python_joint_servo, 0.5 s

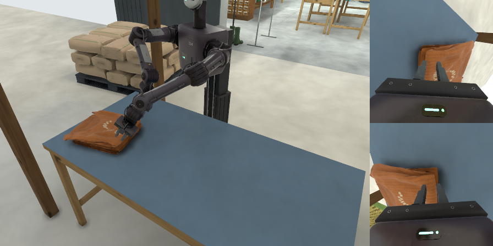R joints 101 -7 -122 82 -74 4 142, 485 -7 124, 20 -27 -94, -55 76 -34, 26. L joints 94 32 -123 72 -27 17 -3, 661 126 123, 32 -45 -83, 48 -68 55, 25. Torso joints 780. Base. Camera 969 1234 962, -45 -69 -57, -83 55 -1
right.servo_j([1.771, -0.119, -2.128, 1.431, -1.296, 0.065, 2.472])
right.gripper.move(0.026)
left.servo_j([1.642, 0.553, -2.153, 1.253, -0.464, 0.302, -0.054])
left.gripper.move(0.025)
torso.move(0.780)
base.move(0.000, 0.000, 0.000)

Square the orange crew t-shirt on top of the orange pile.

right.servo_j([1.861, 0.048, -2.066, 1.509, -1.255, 0.190, 2.372])
left.servo_j([1.754, 0.426, -2.162, 1.173, -0.668, 0.390, -0.003])
